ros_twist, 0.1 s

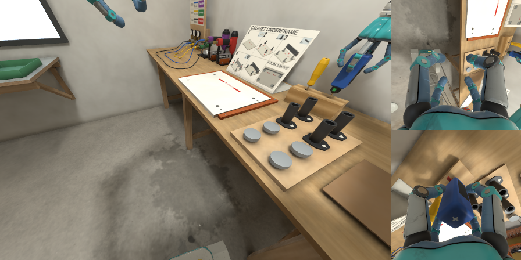R 473 -663 189, 1 0 -100, -28 96 -1, 53, tips 0 -33 123, 33 0 123, 0 33 123, -34 0 123. L 532 16 325, 6 -43 -90, 80 -52 30, 56, tips 0 34 123, 34 0 123, 0 -35 123, -35 0 123. Base. Head -15 42. Camera 157 -22 324, 72 -19 -67, -26 -97 0

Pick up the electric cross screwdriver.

right_twist: {linear: {x: 0.000, y: 0.000, z: 0.000}, angular: {x: 0.00, y: 0.00, z: 0.00}}
right_gripper: {position: 0.045}
right_thumb: {thumb_x: 0.000, thumb_y: 0.021, thumb_z: 0.000}
right_index: {index_x: -0.019, index_y: 0.000, index_z: 0.000}
right_middle: {middle_x: 0.000, middle_y: -0.018, middle_z: 0.000}
right_ring: {ring_x: 0.019, ring_y: 0.000, ring_z: 0.000}
left_twist: {linear: {x: 0.000, y: 0.000, z: 0.000}, angular: {x: 0.00, y: 0.00, z: 0.00}}
left_gripper: {position: 0.056}
left_thumb: {thumb_x: 0.000, thumb_y: 0.000, thumb_z: 0.000}
left_index: {index_x: 0.000, index_y: 0.000, index_z: 0.000}
left_middle: {middle_x: 0.000, middle_y: 0.000, middle_z: 0.000}
left_ring: {ring_x: 0.000, ring_y: 0.000, ring_z: 0.000}
cmd_vel: {linear: {x: 0.000, y: 0.000}, angular: {z: 0.00}}
head: {pan: 0.00, tilt: 0.00}
